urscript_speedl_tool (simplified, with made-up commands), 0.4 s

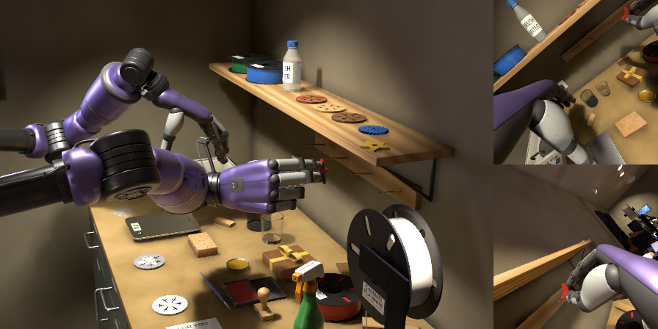R 172 554 1527, 94 8 34, 35 -39 -85, 11, tips 27 57 218, 42 92 220, 10 96 220, -17 76 98, -39 73 89. L -171 633 1858, 0 100 0, -94 0 -35, 168, tips 26 18 216, 37 -182 218, 7 -183 219, -22 -184 213, -49 -181 180. Camera 873, 0 33 94, 100 0 0

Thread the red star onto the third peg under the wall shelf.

right: speedl(in_tool([-0.015, -0.009, 0.095, 0.00, 0.00, 0.00]), a=5)
right: rq_move(255)
right: set_thumb([0.000, 0.000, 0.000])
right: set_index([0.000, 0.000, 0.000])
right: set_middle([0.000, 0.000, 0.000])
right: set_ring([0.000, 0.000, 0.000])
right: set_little([0.000, 0.000, 0.000])
left: speedl(in_tool([0.000, 0.000, 0.000, 0.00, 0.00, 0.00]), a=5)
left: rq_move(0)
left: set_thumb([0.000, 0.000, 0.000])
left: set_index([0.000, 0.000, 0.000])
left: set_middle([0.000, 0.000, 0.000])
left: set_ring([0.000, 0.000, 0.000])
left: set_little([0.000, 0.000, 0.000])
